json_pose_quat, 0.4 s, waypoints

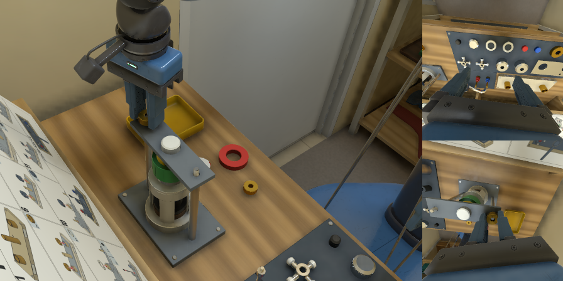R 692 -170 200, 0 0 -100, 42 -91 0, 24. L 467 221 184, 28 0 -96, 0 100 0, 94. Base. Camera 916 297 703, -41 -54 -73, -84 54 6
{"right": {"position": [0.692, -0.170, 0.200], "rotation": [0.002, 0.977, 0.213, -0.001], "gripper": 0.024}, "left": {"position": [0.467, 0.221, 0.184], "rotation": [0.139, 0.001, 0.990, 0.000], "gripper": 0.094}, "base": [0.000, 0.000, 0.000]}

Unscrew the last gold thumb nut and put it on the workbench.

{"right": {"position": [0.693, -0.170, 0.199], "rotation": [0.002, 0.791, 0.612, 0.000], "gripper": 0.014}, "base": [0.000, 0.001, -0.001]}
